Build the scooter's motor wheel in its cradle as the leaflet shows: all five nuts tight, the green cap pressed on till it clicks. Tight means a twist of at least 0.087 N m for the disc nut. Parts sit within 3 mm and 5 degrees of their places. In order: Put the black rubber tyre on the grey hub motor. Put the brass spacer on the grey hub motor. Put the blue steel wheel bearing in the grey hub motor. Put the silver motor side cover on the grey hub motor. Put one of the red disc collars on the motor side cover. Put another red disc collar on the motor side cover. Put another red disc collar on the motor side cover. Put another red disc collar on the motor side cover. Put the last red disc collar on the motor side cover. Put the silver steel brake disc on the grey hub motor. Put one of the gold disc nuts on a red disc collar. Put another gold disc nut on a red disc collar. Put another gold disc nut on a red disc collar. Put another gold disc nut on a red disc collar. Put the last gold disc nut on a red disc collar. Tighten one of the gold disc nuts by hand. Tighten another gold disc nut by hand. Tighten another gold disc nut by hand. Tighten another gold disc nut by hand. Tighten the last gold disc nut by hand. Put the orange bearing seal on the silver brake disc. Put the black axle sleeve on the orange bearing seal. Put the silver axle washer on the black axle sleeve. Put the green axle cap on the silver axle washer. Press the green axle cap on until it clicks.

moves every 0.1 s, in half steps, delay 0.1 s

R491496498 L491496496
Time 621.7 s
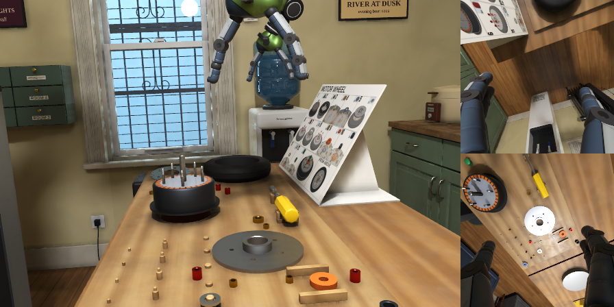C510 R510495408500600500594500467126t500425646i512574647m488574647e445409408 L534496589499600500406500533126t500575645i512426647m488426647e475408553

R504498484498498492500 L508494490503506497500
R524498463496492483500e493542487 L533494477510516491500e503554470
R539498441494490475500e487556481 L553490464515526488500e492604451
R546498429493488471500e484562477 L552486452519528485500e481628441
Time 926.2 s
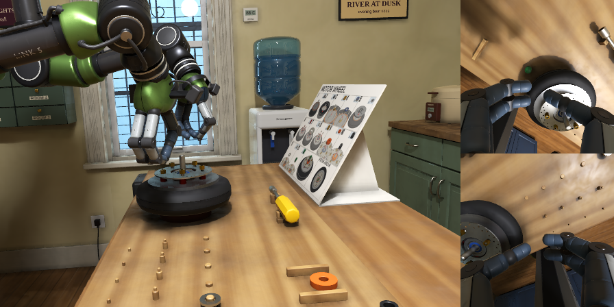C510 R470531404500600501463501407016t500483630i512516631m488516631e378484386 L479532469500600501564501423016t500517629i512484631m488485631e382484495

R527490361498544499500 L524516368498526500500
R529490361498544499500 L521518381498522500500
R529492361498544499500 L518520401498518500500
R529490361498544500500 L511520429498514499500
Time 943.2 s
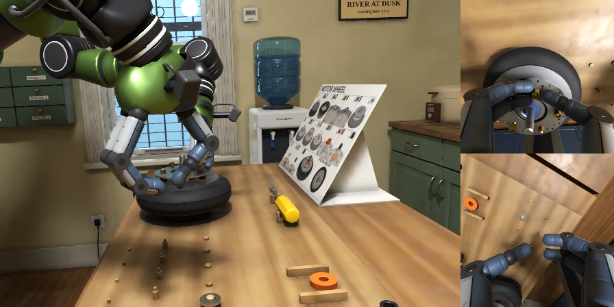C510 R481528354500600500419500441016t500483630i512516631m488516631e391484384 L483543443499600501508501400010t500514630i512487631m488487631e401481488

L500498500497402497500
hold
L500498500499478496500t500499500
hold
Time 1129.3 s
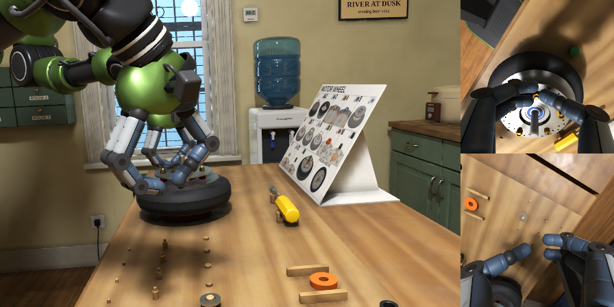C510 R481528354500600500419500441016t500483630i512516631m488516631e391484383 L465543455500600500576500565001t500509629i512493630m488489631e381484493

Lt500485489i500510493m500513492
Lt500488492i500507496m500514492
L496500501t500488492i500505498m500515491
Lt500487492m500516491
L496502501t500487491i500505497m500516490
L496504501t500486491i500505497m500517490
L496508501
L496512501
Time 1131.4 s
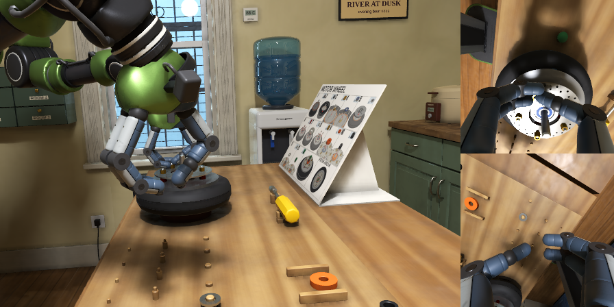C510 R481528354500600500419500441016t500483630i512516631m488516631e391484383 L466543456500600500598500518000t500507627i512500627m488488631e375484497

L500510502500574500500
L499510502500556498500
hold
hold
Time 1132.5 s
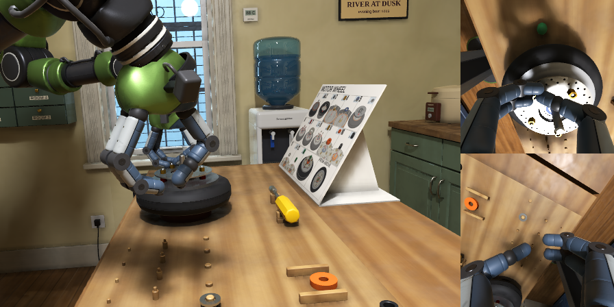C510 R481528354500600500419500441016t500483630i512516631m488516631e391484383 L467544456500600499599500483000t500507627i512499627m488488631e372484499

Lt500504500i500496500m500495500
L496496501t500507501i500490501m500493500
Lt500508502i500490502m500496500
L498496500t500505502i500491503m500501500
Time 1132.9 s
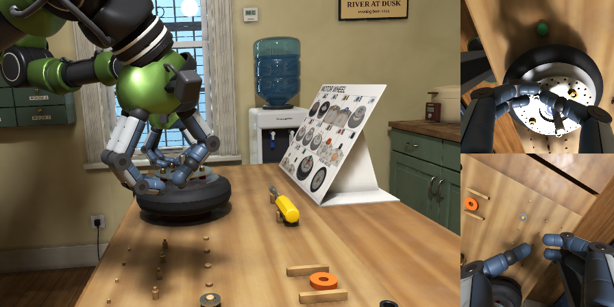C510 R481528354500600500419500441016t500483630i512516631m488516631e391484383 L466543456500600500599500483011t500514628i512491628m488482631e372484499

Lt500502501m500503500
hold
hold
L496500501500470500500i500499500
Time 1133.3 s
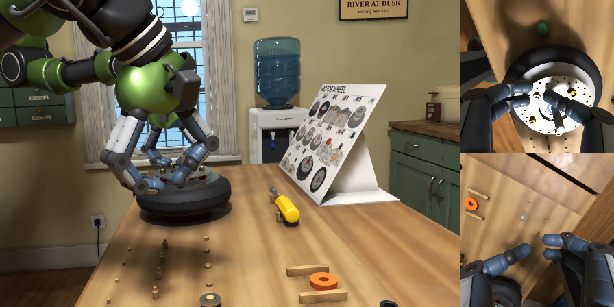C510 R481528354500600500419500441016t500483630i512516631m488516631e391484383 L467543456500600500599500483014t500516629i512486630m488484631e372484499

L494500501500438500500
L494498500500414500500
L494498500500404500500
L495498497500402500500
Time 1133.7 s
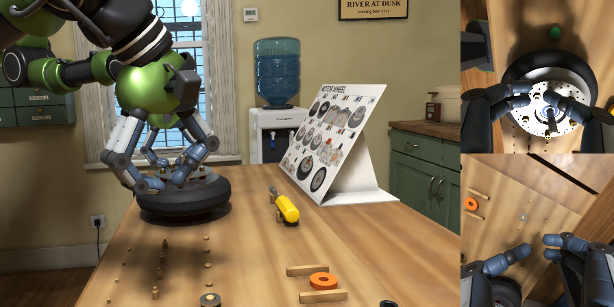C510 R481528354500600500419500441016t500483630i512516631m488516631e391484383 L466543456500600500598500522014t500516629i512485630m488484631e375484497

L495498497500400500500
L495498497502400500500
L495498497502400500500
L495498497502402500500
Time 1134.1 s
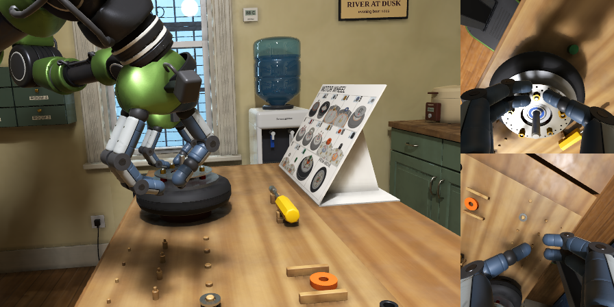C510 R481528354500600500419500441016t500483630i512516631m488516631e391484383 L465543455500600500571500570014t500516629i512485630m488484631e382484493

L495498497500402500500
L497498497500402500500
L497498497500406502500
L497498497500432502500
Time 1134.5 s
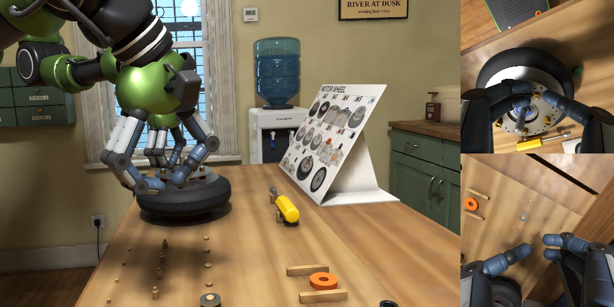C510 R481528354500600500419500441016t500483630i512516631m488516631e391484384 L465543454501600499524500597014t500516629i512485630m488484631e390483487

hold
L498500499
hold
hold
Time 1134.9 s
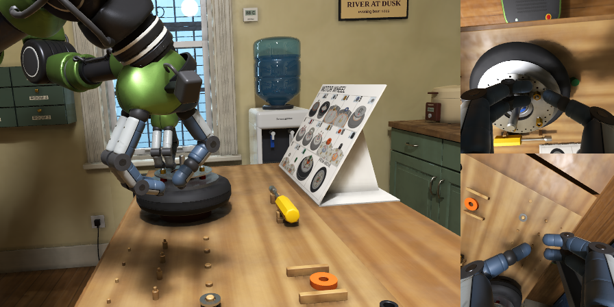C510 R481528354500600500419500441016t500483630i512516631m488516631e391484384 L465543454500600500507500600014t500516629i512485630m488484631e392482486

hold
Lt500496500i500504500m500505499
Lt500495500
Lt500495500i500505500m500505500
Lt500495500i500505500m500505500
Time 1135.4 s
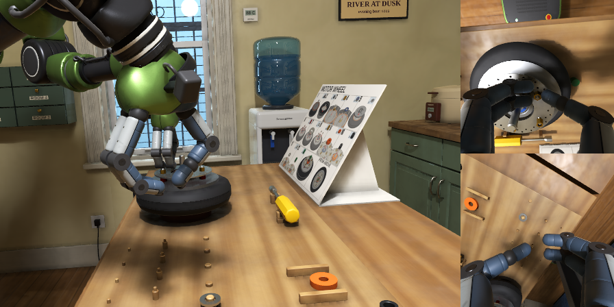C510 R481528354500600500419500441016t500483630i512516631m488516631e391484384 L465543454500600500507500600007t500512629i512488630m488488630e392482485

Lt500501500i500505500m500505500
Lt500501500i500505500m500500499
Lt500496498i500501499m500503498
Lt500489493i500504496m500507496
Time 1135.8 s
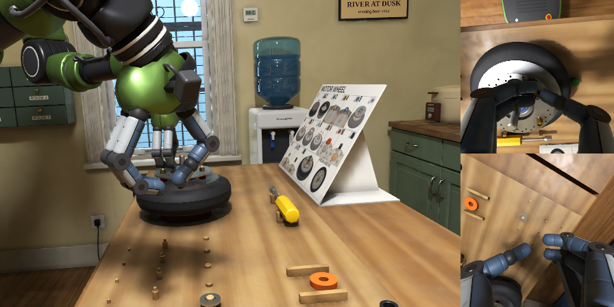C510 R481528354500600500419500441016t500483630i512516631m488516631e391484384 L465543454500600500508500600003t500512630i512494630m488490631e392482485

Lt500486491i500507495m500510495
Lt500489493i500506497
Li500504498m500511493
Lt500490494m500512493
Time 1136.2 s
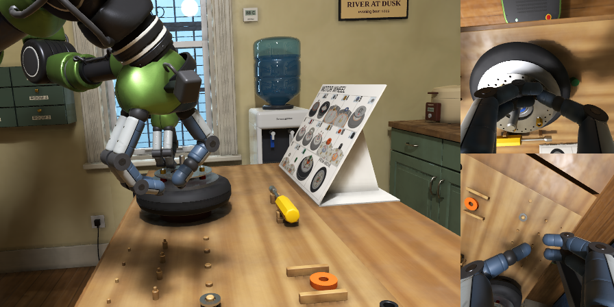C510 R481528354500600500419500441016t500483630i512516631m488516631e391484384 L465543454500600500507500600000t500508628i512499627m488490631e392482486

Lt500489494i500503499m500513493
L498502500t500489493i500503498m500513492
L498506500t500488493i500504498m500514492
L498508500t500488492m500515491
L498512500
L498514500500512500500t500487491i500504497m500516490
L499514502500536500500
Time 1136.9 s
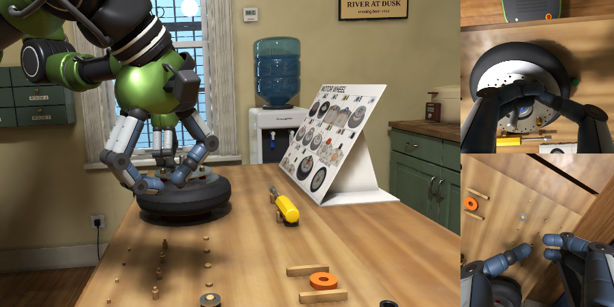C510 R481528354500600500419500441016t500483630i512516631m488516631e391484383 L465543454500600500508500600000t500508627i512500627m488490631e392482486

L499514502500558500500
L499512504500572500500t500487492i500505497m500518489
L501510504500578500500t500485490m500516491
L500510502502580501500
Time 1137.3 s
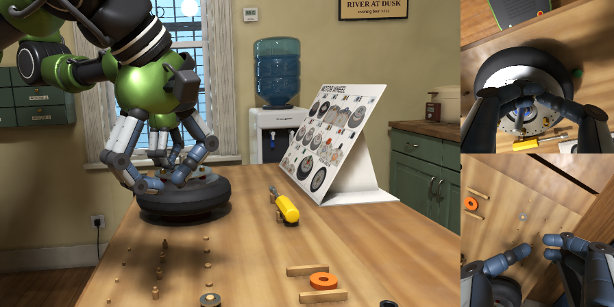C510 R481528354500600500419500441016t500483630i512516631m488516631e391484383 L465543455501600499542500591000t500507626i512500626m488489631e387483489

L500510502502580501500
L500510502502580500500
L502508500500566500500
L502508500500542500500
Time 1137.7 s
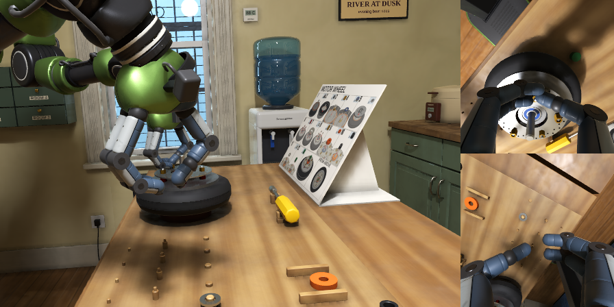C510 R481528354500600500419500441016t500483630i512516631m488516631e391484383 L465544456500600500576500565000t500506626i512500626m488488631e381484493

L501508498500520500500
Lt500487492m500518490
hold
hold
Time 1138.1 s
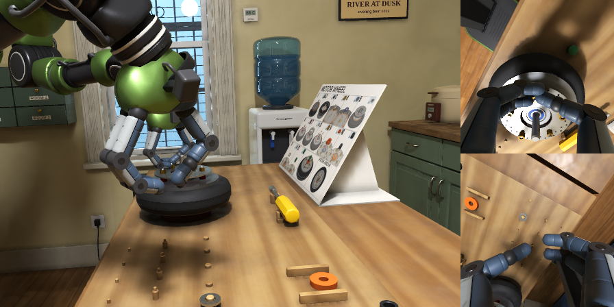C510 R481528354500600500419500441016t500483630i512516631m488516631e391484383 L465544456500600500581500559000t500506626i512500626m488488631e380484494

L499506496t500490494i500503498m500514493
L499502496t500497498i500501499m500505498
L499500496t500501500i500499500m500499500
L499498496t500502500i500498500m500498500
L501496496t500503500i500497500m500496500
Lt500504500i500496500m500495500
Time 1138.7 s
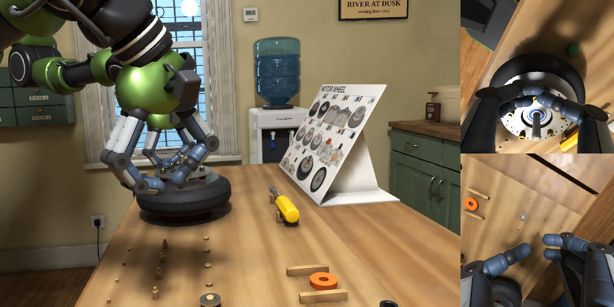C510 R481528354500600500419500441016t500483630i512516631m488516631e391484383 L465544456500600500581500559000t500508626i512498626m488487631e380484494

L500496498t500507502i500490502
Lt500509503i500490503m500499500
Lt500505503i500492504m500501500
Li500495503m500502500
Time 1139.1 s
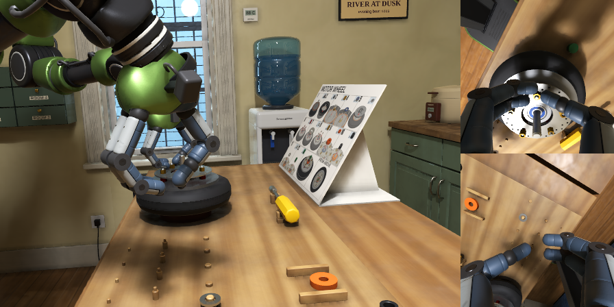C510 R481528353500600500419500441016t500483630i512516631m488516631e391484383 L465543455500600500581500559012t500516628i512489628m488483631e380484494

hold
hold
L500498500500506500500i500499500
L500498500500510500500
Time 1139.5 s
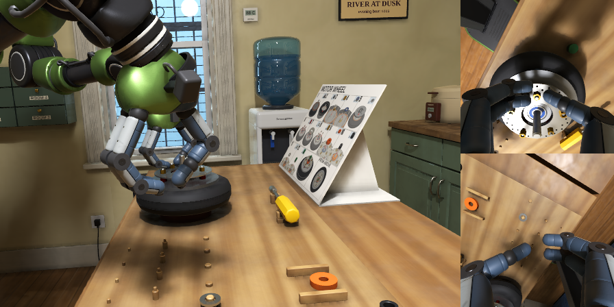C510 R481528354500600500419500441016t500483630i512516631m488516631e391484383 L465543455500600500581500558014t500517629i512486631m488485631e380484494

L500498500500510500500
hold
hold
hold
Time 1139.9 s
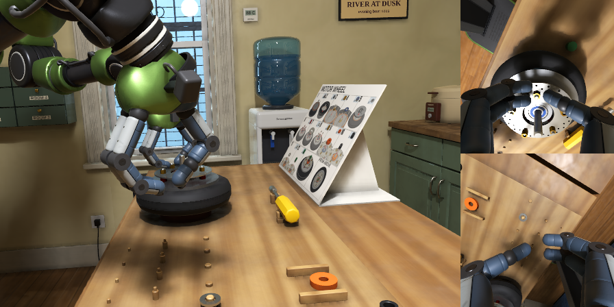C510 R481528354500600500419500441016t500483630i512516631m488516631e391484383 L466543455500600500584500555014t500517629i512485631m488485631e380484494

Lt500496500i500504500m500504500
Lt500495500i500505500m500505500
Lt500495500i500505500m500505500
Lt500495500i500505500m500505500
Lt500495500i500505500m500501500
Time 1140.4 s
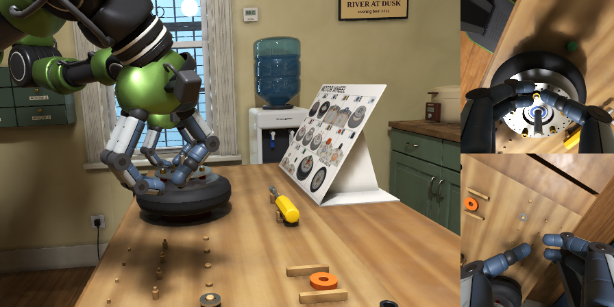C510 R481528354500600500419500441016t500483630i512516631m488516631e391484383 L466543455500600500584500555005t500512630i512490631m488489631e380484494

Lt500500499i500505500
Lt500494495i500504497m500506496
Lt500489492i500506495m500511494
Lt500488492i500506495m500512493
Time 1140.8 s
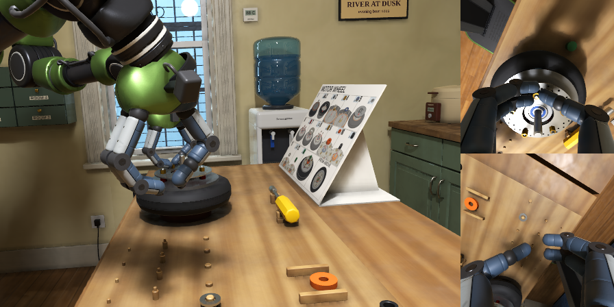C510 R481528354500600500419500441016t500483630i512516631m488516631e391484383 L466543455500600500584500555000t500508628i512496629m488489631e380484494

Lt500491495m500513493
Lm500514492
Lt500490494i500503498
Li500504498m500515491
Lt500489494
Lt500489493m500516490
L496502501t500488493i500505497m500517490
L496506501m500517489
L496510501
L496512501t500487492i500505496m500518488
